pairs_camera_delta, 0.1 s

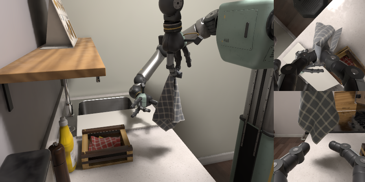R 76 88 947, 36 34 -87, -93 12 -34, 32, tips 0 -26 145, 23 102 129, 0 24 146, -23 100 132. L 142 -73 726, 16 86 48, -54 48 -69, 0, tips 0 10 146, 23 -77 146, 0 -7 148, -23 -77 145. Base. Camera 1465, -1 -94 -33

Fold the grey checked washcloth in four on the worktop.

R: position x=-1 y=-2 z=-4 rotation rx=-2.5 ry=+0.8 rz=-0.5 grip=-1 thumb thumb_x=+0 thumb_y=+0 thumb_z=+0 index index_x=+0 index_y=+0 index_z=+0 middle middle_x=+0 middle_y=+0 middle_z=+0 ring ring_x=+0 ring_y=+4 ring_z=-4 | L: position x=+2 y=-9 z=-2 rotation rx=+0.2 ry=-4.9 rz=-5.5 thumb thumb_x=+0 thumb_y=-17 thumb_z=-8 index index_x=+0 index_y=+0 index_z=+0 middle middle_x=+0 middle_y=+26 middle_z=-14 ring ring_x=+0 ring_y=+0 ring_z=+0
